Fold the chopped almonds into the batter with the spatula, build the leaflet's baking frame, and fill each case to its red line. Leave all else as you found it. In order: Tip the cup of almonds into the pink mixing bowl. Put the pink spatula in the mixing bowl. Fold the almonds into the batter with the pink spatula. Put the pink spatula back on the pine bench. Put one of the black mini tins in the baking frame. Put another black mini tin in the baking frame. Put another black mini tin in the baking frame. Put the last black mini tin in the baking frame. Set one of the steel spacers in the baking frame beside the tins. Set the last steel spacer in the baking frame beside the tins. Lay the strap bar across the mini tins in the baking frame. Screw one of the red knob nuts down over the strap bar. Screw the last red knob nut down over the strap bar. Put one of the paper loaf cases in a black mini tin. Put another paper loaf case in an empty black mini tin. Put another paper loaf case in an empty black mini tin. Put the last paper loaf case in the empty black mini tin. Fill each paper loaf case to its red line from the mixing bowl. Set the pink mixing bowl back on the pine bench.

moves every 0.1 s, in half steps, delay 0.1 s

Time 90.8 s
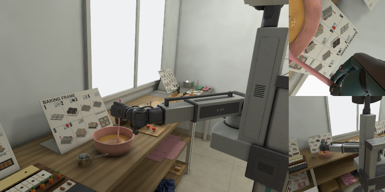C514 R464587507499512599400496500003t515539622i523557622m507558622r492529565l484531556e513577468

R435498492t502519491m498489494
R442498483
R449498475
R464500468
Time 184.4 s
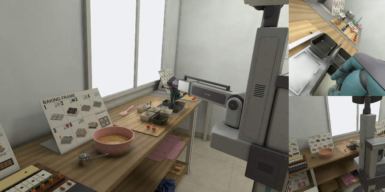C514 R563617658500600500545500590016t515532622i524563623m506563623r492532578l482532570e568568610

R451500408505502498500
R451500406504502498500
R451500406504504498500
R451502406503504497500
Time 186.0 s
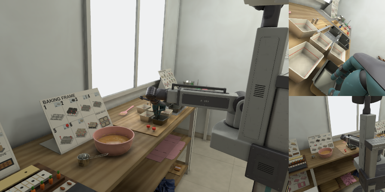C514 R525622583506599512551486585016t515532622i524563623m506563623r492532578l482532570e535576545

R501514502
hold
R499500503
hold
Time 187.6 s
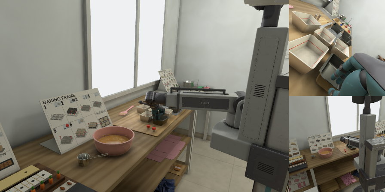C514 R525628583507599512551486585016t515532622i524563623m506563623r492532578l482532570e535580545

R501516502
R501506502
hold
hold
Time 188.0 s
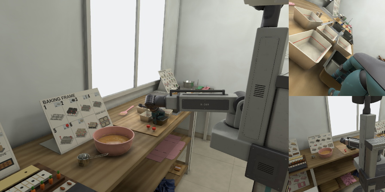C514 R525631582507599512550486585016t515532622i524563623m506563623r492532578l482532570e535584545

Rt500503500i500496499m500496500
Rt500504500i500494499m500495500
Rt500504500i500496499m500495500
Rt500504500i500499500m500495500
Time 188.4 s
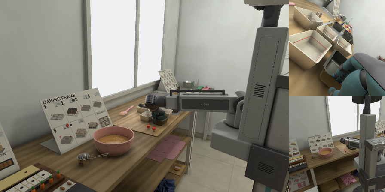C514 R525631582507599512550486585010t515535622i524559622m506559623r492532578l482532570e535584545

Rt500503500i500498499m500495500
Rt500503500i500495499m500495500
Rt500504500i500496499m500495500
Rt500504500i500503501m500498500
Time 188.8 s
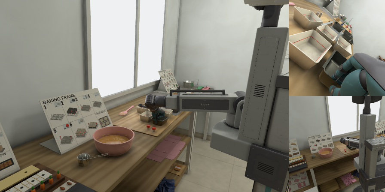C514 R525631582507599512550486585003t515538622i524556621m506555623r492532578l482532570e535584545

Rt500499500i500501500m500500499
Ri500497499
Rt500504498i499497499m499496498
Rt501511496i499496499m499493498r500499497l501500498
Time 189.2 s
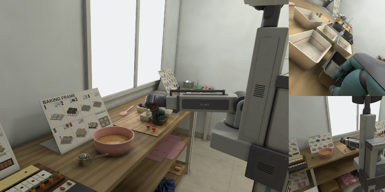C514 R525631582507599512550486585003t515538622i524556621m507554623r492532578l482532570e535583545

Rt502517493i498494498m499490496r500499496l501499496
Rt502517493i498493498r500499496l502499496
R502490504r500499496l502499496
R502470504r500499496l502500496
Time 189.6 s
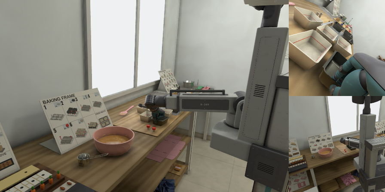C514 R525631582507599512550486585000t515540621i523554621m506552623r492531575l483531566e535583545

R500448504i499494498r500499496l501499496
R500426504r500499496l501499496
R502414510m499491495r500499496l500499496
R506408523
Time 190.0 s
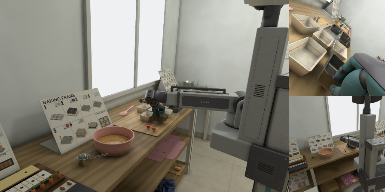C514 R526619583507599512550486585000t515540622i523553621m506552623r492529571l484530561e535571546

R509424549502498499500r500499496
R513458577505496498500
R518484597507496497500t501516494r500500496l500501499
R519496605509496496500
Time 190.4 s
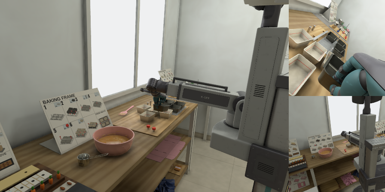C514 R528606595508599514549484586000t515540622i523554621m506552623r492528567l483530558e537563556

R520502607509494496500
R519504605509494496500r500500497l501501500
R519502605510494498500
R519500605510496498500
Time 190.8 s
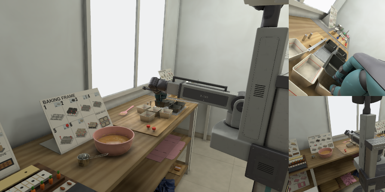C514 R532606614510598518545479587000t515540622i523554621m506552623r492529565l483531557e540565568

R521502605509496496500
R519502605509494496500
R519502605509494496500
R519502605509494496500
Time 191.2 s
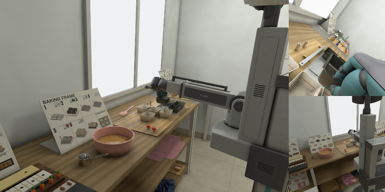C514 R536605639512596525541472587000t515540622i523554621m506552623r492529564l483531557e543567589

R520510601508494499500
R518522597508494499500
R514542575507496497500
R507566539
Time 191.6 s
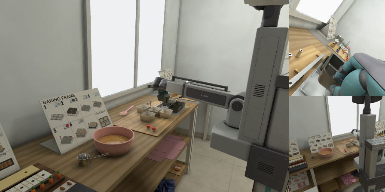C514 R540609660513595530537467587000t515540622i523554621m506552623r492529564l483531557e546572604

R501574513
R499566503
R500550500
R500534500
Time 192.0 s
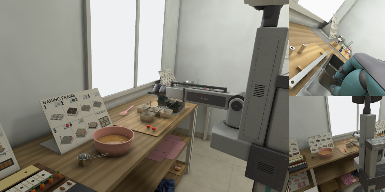C514 R541621663513594531537466587000t515540622i523554621m506552623r492529564l483531557e546582605

R500518500
hold
hold
hold
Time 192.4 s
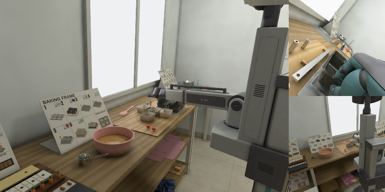C514 R541626663513594531537466587000t515540622i523554621m506552623r492529564l483531557e546586605

hold
Rt500515494i499495499m499490495
R498500501
hold
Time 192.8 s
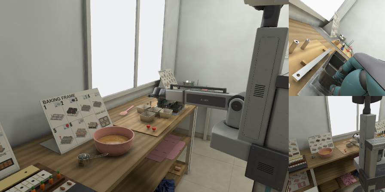C514 R541626663513594531537466587000t514540622i523554621m506552623r492529564l483531557e546586605

R500500500
hold
hold
R499502503499504503500
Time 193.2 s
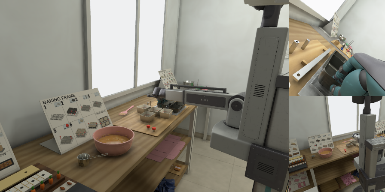C514 R541626663513594531537466587000t514540622i523554621m506552623r492529564l483531557e546586605

R499508503497508503500
R499514503
R499516503498504501500
R499516503
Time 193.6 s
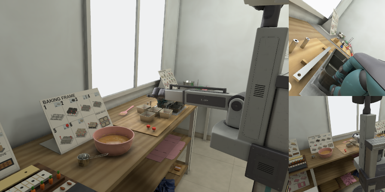C514 R541628663513595530540468586000t514540622i523554621m506552623r492529564l483531557e545587606

R499514503
hold
R500502500
hold
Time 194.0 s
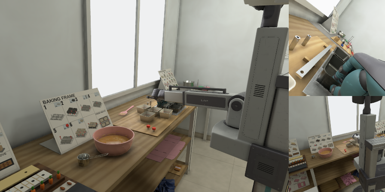C514 R541630663513595529541468585000t514540622i523554621m506552623r492529564l483531557e544589607

hold
Rt500511496i500496499m499492496
R501498502t500504499i500499500m500497499r500500499
Rt500499500i500501500m500501500r500500499l499500500
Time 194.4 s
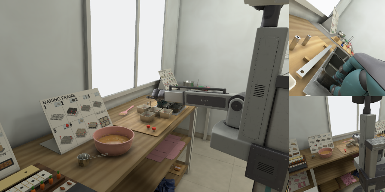C514 R541630663513595529541468585000t514540622i523554621m506552623r492529564l483531557e544589607

R500496500r499500500l499500500
R500484500t500499499i500501500m500501499r499500500l501500500
R500470500i500501500r500500501l501500500
R500456500t500498500i500503501m500503500r501500500
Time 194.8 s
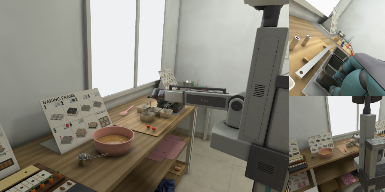C514 R541628663513595529541468585003t514537622i523555621m506554623r492529565l483531556e544586606

R498450501t500494500i500507501m500508500r500500503l500500502
R499456503t501494500m500508500r499501507l500500508
R501468502t501496500r499501505l500499508
R501482502l499501507
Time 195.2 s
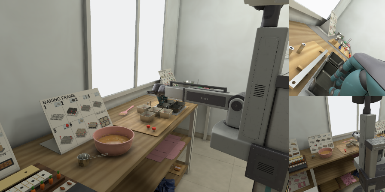C514 R540619663513595529541468585014t515532622i523562623m506562623r492529570l483531561e544578606

Ri500501500r500501503l500500503
Rr500501503l500501502
Rr500501503l500501502
Rr500501502l500501502
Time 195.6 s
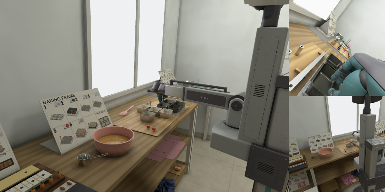C514 R541617663513595529541468585016t515532622i523563623m506563623r492530574l482531565e544578606

Rt500496501i500507501m500498499l500501502
Rt500484503i499520501m499491494r500500501l500501505
Rt500469502i498532498m499480480r500500502l500501502
Rt500465499i495533495m500479472l500500502
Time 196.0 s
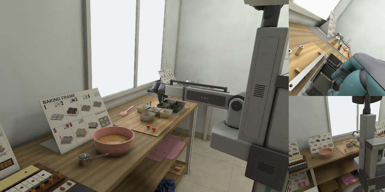C514 R540617663513595529541468585029t515523624i523575624m505557619r492531576l482532569e544578606

Rt500473497i495522495m501485473r500500501l500500501
Ri494511496m501492482
Rl500500501
hold
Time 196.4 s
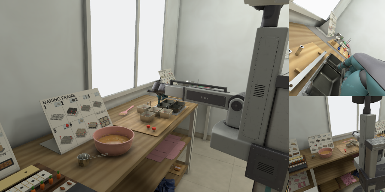C514 R540617663513595529541468585064t515491622i516603619m506537589r492531578l482532570e544578606

R499500503500498500500t500502500i500498500
R490502511496494502500t500506500i500495502
R480504523494490501500t500509500i500492502
R474506529492488501500t500511500i500491502
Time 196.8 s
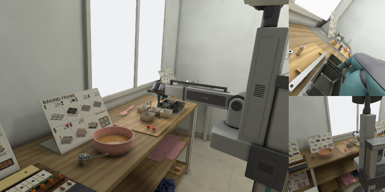C514 R539617664512595528539470587059t515494622i515600619m506536587r492531578l481532570e544577609

R470506531490486502500t500511500i500493502
R468508532488484503500t500511500i500496501
R467508535488482503500t500511500i500496501
R467506535490484502500t500508500i500494501
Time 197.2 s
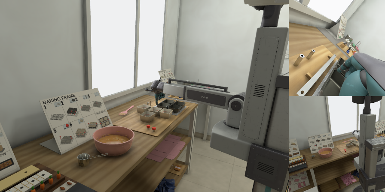C514 R533619670508597523531476592044t515506622i515593622m506536587r492531578l481532570e542576614

R469506534490484502500t500506500i500493501
R468506532490484502500t500504500i500492501
R468506532490484502500t500504500i500491501
R467506533490484502500t500503500i499490500
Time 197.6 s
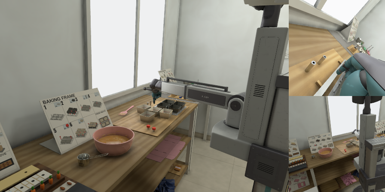C514 R525620677505599515518485597030t515515622i516584623m506536587r492531578l481532570e538575625

R467506535488484503500t500504500i499489500
R469506534488484503500t500505500
R469508534490484502500t500506500i500494500
R468508532490484502500t500498500i500497500
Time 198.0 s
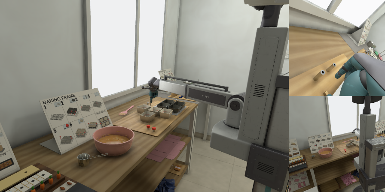C514 R519622683502600508508492599020t515519622i515573623m506536587r492531578l481532570e536574633

R471506529490486502500t501508498i502486498m500499498r500500498l501500499
R480504523495490502500t500500499i500499500m500500499r499500500l501500501
R489502514496494502500t500504500i500502500
R494502507m500501501r500500501
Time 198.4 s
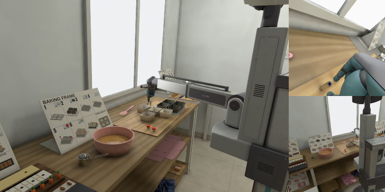C514 R513623689500600502498498600010t515525621i516563622m506536586r492531577l482532569e533573642

hold
hold
hold
R502510499
